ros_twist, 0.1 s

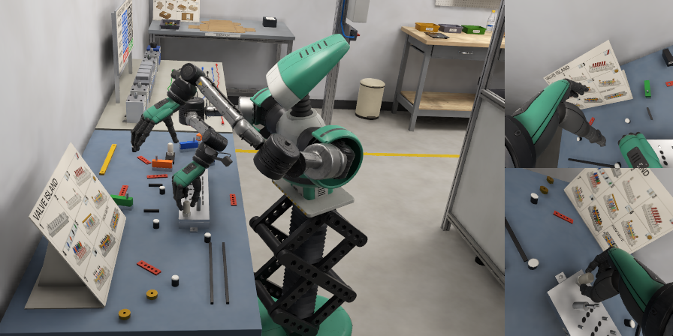R 473 55 75, 0 1 -100, 98 18 1, 14, tips 14 26 124, 16 66 125, 6 45 69, -10 42 62, -22 41 56. L 569 54 302, 0 0 -100, -100 0 0, 96, tips 15 12 123, 21 -106 124, 4 -106 125, -13 -107 122, -28 -104 102. Base. Camera 925 1389 897, -40 -80 -44, -91 42 7

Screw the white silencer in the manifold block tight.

right_twist: {linear: {x: 0.000, y: 0.000, z: 0.000}, angular: {x: 0.00, y: 0.00, z: 0.00}}
right_gripper: {position: 0.007}
right_thumb: {thumb_x: -0.045, thumb_y: 0.032, thumb_z: 0.000}
right_index: {index_x: 0.032, index_y: -0.035, index_z: 0.000}
right_middle: {middle_x: 0.000, middle_y: 0.000, middle_z: 0.000}
right_ring: {ring_x: 0.000, ring_y: 0.000, ring_z: 0.000}
right_little: {little_x: 0.000, little_y: 0.000, little_z: 0.000}
left_twist: {linear: {x: 0.000, y: 0.000, z: 0.000}, angular: {x: 0.00, y: 0.00, z: 0.00}}
left_gripper: {position: 0.096}
left_thumb: {thumb_x: 0.000, thumb_y: 0.000, thumb_z: 0.000}
left_index: {index_x: 0.000, index_y: 0.000, index_z: 0.000}
left_middle: {middle_x: 0.000, middle_y: 0.000, middle_z: 0.000}
left_ring: {ring_x: 0.000, ring_y: 0.000, ring_z: 0.000}
left_little: {little_x: 0.000, little_y: 0.000, little_z: 0.000}
cmd_vel: {linear: {x: 0.000, y: 0.000}, angular: {z: 0.00}}
